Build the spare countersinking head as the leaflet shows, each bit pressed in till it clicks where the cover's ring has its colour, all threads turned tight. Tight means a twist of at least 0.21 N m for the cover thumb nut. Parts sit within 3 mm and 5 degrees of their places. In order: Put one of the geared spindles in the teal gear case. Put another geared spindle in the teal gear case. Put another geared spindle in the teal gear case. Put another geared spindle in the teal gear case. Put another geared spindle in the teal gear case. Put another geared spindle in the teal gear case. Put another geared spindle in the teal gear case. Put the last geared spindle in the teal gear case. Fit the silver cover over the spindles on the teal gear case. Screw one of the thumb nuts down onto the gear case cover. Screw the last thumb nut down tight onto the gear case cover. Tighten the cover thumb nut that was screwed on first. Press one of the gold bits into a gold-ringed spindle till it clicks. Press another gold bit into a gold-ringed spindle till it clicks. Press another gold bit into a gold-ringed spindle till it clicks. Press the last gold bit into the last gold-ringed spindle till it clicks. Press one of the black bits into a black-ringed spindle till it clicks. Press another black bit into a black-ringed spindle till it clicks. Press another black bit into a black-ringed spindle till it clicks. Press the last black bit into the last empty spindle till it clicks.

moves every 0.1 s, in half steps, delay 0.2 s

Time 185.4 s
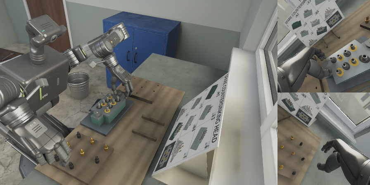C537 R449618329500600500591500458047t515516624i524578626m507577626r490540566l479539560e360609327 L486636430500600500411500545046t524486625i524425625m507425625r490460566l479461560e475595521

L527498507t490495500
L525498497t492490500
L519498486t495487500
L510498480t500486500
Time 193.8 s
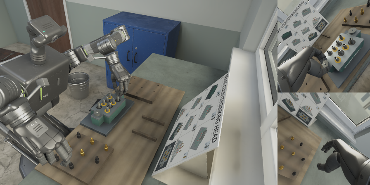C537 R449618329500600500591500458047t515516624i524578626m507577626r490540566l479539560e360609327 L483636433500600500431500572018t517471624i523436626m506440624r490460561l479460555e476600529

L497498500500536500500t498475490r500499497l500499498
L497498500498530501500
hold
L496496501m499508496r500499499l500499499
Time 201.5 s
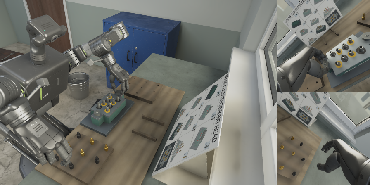C537 R449618329500600500591500458047t515516624i524578626m507577626r490540566l479539560e360609327 L483637433500600500412500548018t517471624i524437625m505440625r490460559l479460554e474595524

hold
L497498500500514500500r499499498
L497498500500528500500
L497498500499526498500t500466485i495517493l500499499
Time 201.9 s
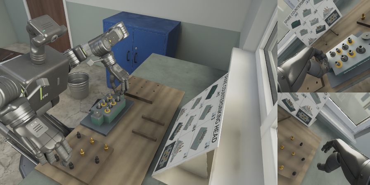C537 R449618329500600500591500458047t515516624i524578626m507577626r490540566l479539560e360609327 L483637433500600500413500550017t518471624i526438625m506440625r490459557l479459552e474595524

L496498498497514500500
Lm499514493r500498499
hold
Lt497467486
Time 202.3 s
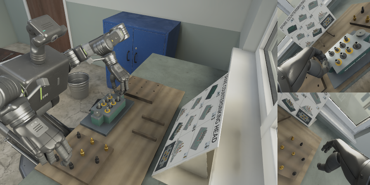C537 R449618329500600500591500458047t515516624i524578626m507577626r490540566l479539560e360609327 L483637433500600500420500559017t519471624i524438625m506441625r490458556l478458551e475597526

L496498498500508500500
L496498498500522500500
L496498498500528500500
L496498498500520500500e501508509
L495496496500510500500t494467486i497519493
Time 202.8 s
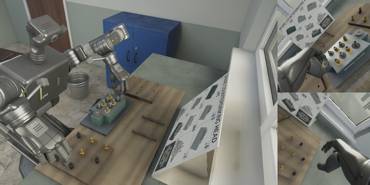C537 R449618329500600500591500458047t515516624i524578626m507577626r490540566l479539560e360609327 L483637433500600500425500566017t520471624i524437625m505441624r490457556l478458551e475599528

hold
hold
L493498497500518500500
L492498496500530500500t492467485i496518493m500513494
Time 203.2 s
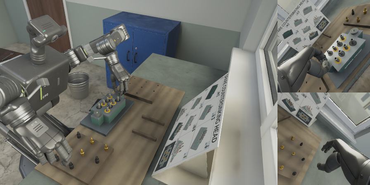C537 R449618329500600500591500458047t515516624i524578626m507577626r490540566l479539560e360609327 L483637433500600500428500570016t520471624i525438625m505442624r490457556l478458551e475599529

L494498495498528501500
hold
Lt490467486
L492496496
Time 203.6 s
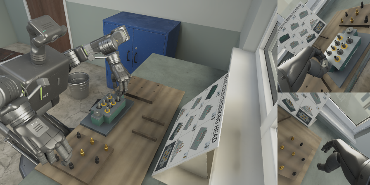C537 R449618329500600500591500458047t515516624i524578626m507577626r490540566l479539560e360609327 L483637433500600500438500579016t521470624i524437625m504443624r490457556l478458551e476602530

hold
Lt495483495i498510497m501506497
Lt501500500i500501500m500501500
L492496496t500501500i500499500m500499500
Lt499501500i500499500m500498500
Lt499501500i500498500m500497500
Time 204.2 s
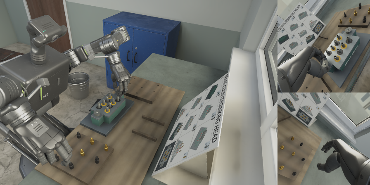C537 R449618329500600500591500458047t515516624i524578626m507577626r490540566l479539560e360609327 L483636433500600500439500579019t522472624i524436626m504442625r490457556l478458551e476602530

Lt499502500i500498500m500497500
Lt497508500i500492500m501490500r500502504l500501503
Lt496506500i500494500m501488499r500501504
Lt496504500m502489500r500502507l501502506
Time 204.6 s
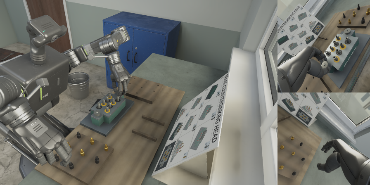C537 R449618329500600500591500458047t515516624i524578626m507577626r490540566l479539560e360609327 L482636432500600500439500580024t521474624i524434626m504437625r490457556l478458551e476602530

Lt497500500m502496500r500500504
Lm501501500r500500504l500500503
L500496503r500500502l500500502
L500484503t499500500m500501500r500500502l500500502
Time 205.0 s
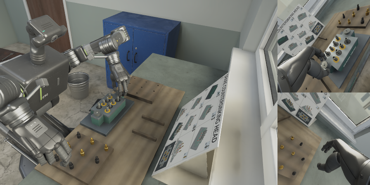C537 R449618329500600500591500458047t515516624i524578626m507577626r490540566l479539560e360609327 L482636432500600500440500580037t516479624i524428626m506426625r490459563l479461557e476602530

L498464501
L493454490500494500500r500501501
L483456473500484500500r500501501e489456458
L473470453500474500500
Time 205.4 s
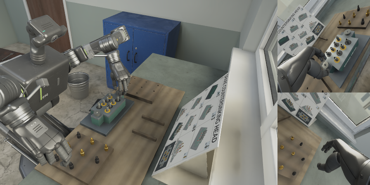C537 R449618329500600500591500458047t515516624i524578626m507577626r490540566l479539560e360609327 L482631432500600500439500579036t515479624i524428626m506427625r490459565l478461559e475600529

L467484440502466499500
L465494434500462500500
L465496434499462498500
L463496435499462498500
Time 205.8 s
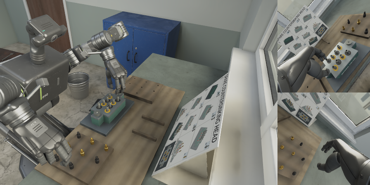C537 R449618329500600500591500458047t515516624i524578626m507577626r490540566l479539560e360609327 L477627421499600500424499565036t515479624i524428626m506427625r490460565l478461559e473590514

L463496435499462498500e467462403
L463496435500462500500e460466401
L465498434500462500500e457474400
L465500439500464500500e458484405
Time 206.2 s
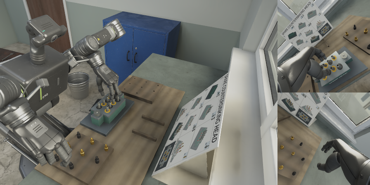C537 R449618329500600500591500458047t515516624i524578626m507577626r490540566l479539560e360609327 L471627409500600500411500546036t515479624i524428626m506427625r490460565l478461559e467583496

L467506445499468498500e459490416
L476516460499476498500
L488528479
L496538495
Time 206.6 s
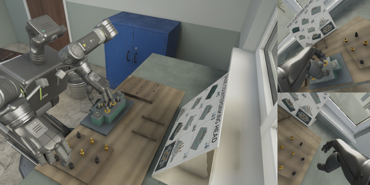C537 R449618329500600500591500458047t515516624i524578626m507577626r490540566l479539560e360609327 L464628397500600500403500524036t515479624i524428626m506427625r490460565l478461559e460580479

L500538503
L500528503
L498514504
hold
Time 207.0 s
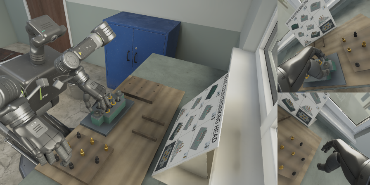C537 R449618329500600500591500458047t515516624i524578626m507577626r490540566l479539560e360609327 L464635395500600500402500521036t515479624i524428626m506427625r490460565l478461559e461583477

hold
hold
L501498502t500497500i500505499m500502500
Lt500495500i500507499m500504500
Li500506500m500504500
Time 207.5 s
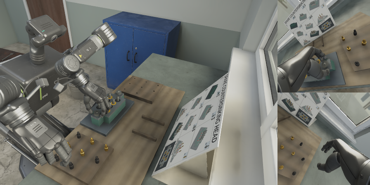C537 R449618329500600500591500458047t515516624i524578626m507577626r490540566l479539560e360609327 L463637395500600500402500521036t515479624i524428626m506427625r490460565l478461559e461583477

L500496503t500496500i500504500m500504500
Lt500496500i500504500m500504500
L500496503500506500500t500496500i500505500m500504500
L500496503500538500500t499501500i500505500m500504500
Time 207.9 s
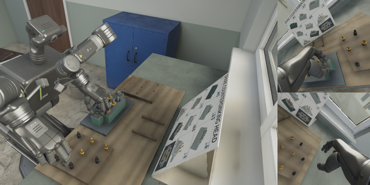C537 R449618329500600500591500458047t515516624i524578626m507577626r490540566l479539560e360609327 L464637395500600500402500521025t515474624i524435625m506432625r490460565l478461559e461583477

L500498503500568500500i499500500m500504500e537518547
L501498504500558500500m500505500
L498498504500528500500m500505500
Lm500505500
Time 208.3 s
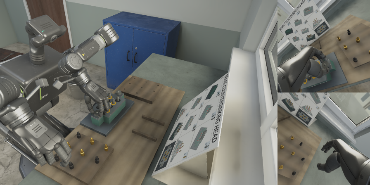C537 R449618329500600500591500458047t515516624i524578626m507577626r490540566l479539560e360609327 L464636395500600500413500550023t515475625i524437626m506438625r490460566l478461559e466585484

L496498501498502501500t501492499i500504499m500502499
Lt502480495i499510497m500508496r500500498l501500498
Lt504468488i498516494m499513492r500500497
L497498502500508500500t504464485i497519493m499517491l501500497
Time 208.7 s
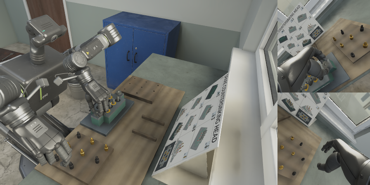C537 R449618329500600500591500458047t515516624i524578626m507577626r490540566l479539560e360609327 L464636395500600500415500553021t515474625i524437625m506439626r490460565l478461559e467586485

L498496501500522500500r500500497
L498496501500526500500i497520493m500517492r500500497l500500498
L498496501500518500500i497520492l500500498
Lm499515492r500500497l500499498
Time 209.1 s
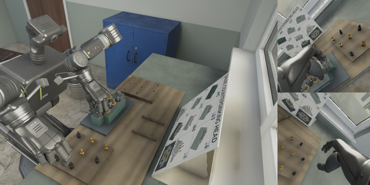C537 R449618329500600500591500458047t515516624i524578626m507577626r490540566l479539560e360609327 L464636395500600500420500560018t516471624i524437625m506441624r490460562l479461556e469587487

hold
Lt500464484r500499497l500499498
L496498501497504500500
L496498501497516500500
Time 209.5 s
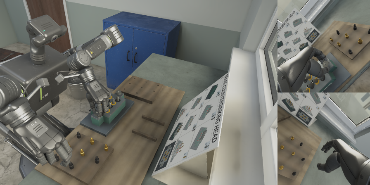C537 R449618329500600500591500458047t515516624i524578626m507577626r490540566l479539560e360609327 L464636395500600501423500564017t517472624i525438626m506441624r490460559l479460554e469588487

L496496501500528500500m500515493r500499499l500499498
L497496500500524500500
hold
Lt499466485r499499499
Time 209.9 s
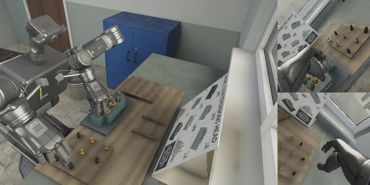C537 R449618329500600500591500458047t515516624i524578626m507577626r490540566l479539560e360609327 L464636395500600500431500572016t518471624i525438625m505441625r490459557l478459552e471590489

hold
hold
L494496499500518500500
L494496499500530500500
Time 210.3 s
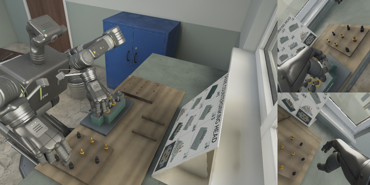C537 R449618329500600500591500458047t515516624i524578626m507577626r490540566l479539560e360609327 L464636395500600500432500574016t518471624i525438625m505441625r490458556l478458551e471590489

L496496498498526501500t497466485r500499500
hold
hold
Lt494465485m500512494
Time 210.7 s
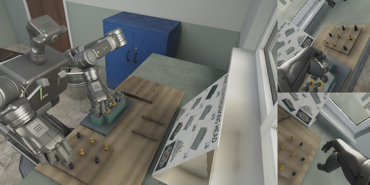C537 R449618329500600500591500458047t515516624i524578626m507577626r490540566l479539560e360609327 L464636395500600500443500582016t520471624i525438625m505442624r490457556l478458551e474593491

hold
L493496497500512500500
L493498497500526500500t493466484i496520492m501513493e509512509
L493496497498530501500
hold
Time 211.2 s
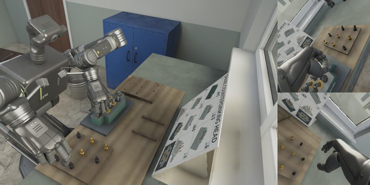C537 R449618329500600500591500458047t515516624i524578626m507577626r490540566l479539560e360609327 L464636395500600501446500584015t520471624i525438625m504442625r490457556l478458551e474594492

Lt492466484
hold
Lt491466485
R499498506t500503500i500496500m499497500 Lt497475491i495515495m501511495
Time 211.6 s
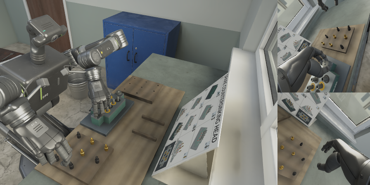C537 R449618329500600500591500458047t515516624i524578626m507577626r490540566l479539560e360609327 L464636395500600500454500589015t520470624i526439625m504443624r490457556l478458551e475595493

R506500523t500509500i500491500m499491500 Lt497491498i498505499m501503499
R514502544t500512500i500488500m500488500 Lt500501500i501500500m500499500
R526504570i500493500m500494500e530480508 L493494497i501499500m500498500
R533506590t500504500i500495500m500495500e540476511 L492490499t499501499i501498499
R538508603i500497499m500498499e547474513 L494470502t499501499i500497499m500499499
